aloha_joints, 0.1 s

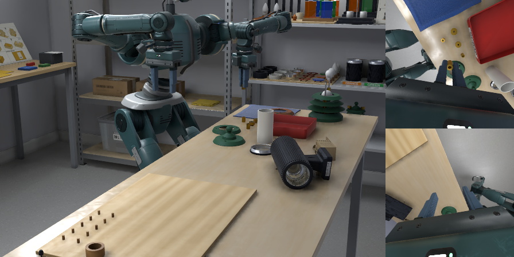R joints 131 67 -124 94 -75 94 103, 443 -409 989, 0 0 -100, -99 -17 0, 61. L joints 103 37 -97 123 100 -86 -21, 347 103 920, -1 0 -100, 96 -27 -1, 14. Torso joints 314. Base. Camera 1691 -1503 1311, -69 67 -27, 70 71 -1
[1.805, 0.645, -1.684, 2.149, 1.749, -1.496, -0.360, 0.12, 2.294, 1.163, -2.168, 1.640, -1.302, 1.636, 1.806, 0.55, 0.314, 0.000, 0.000, 0.000]

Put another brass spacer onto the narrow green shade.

[1.861, 0.730, -1.643, 2.088, 1.824, -1.573, -0.382, 0.00, 2.295, 1.163, -2.168, 1.640, -1.302, 1.636, 1.807, 0.55, 0.314, 0.000, 0.000, 0.000]
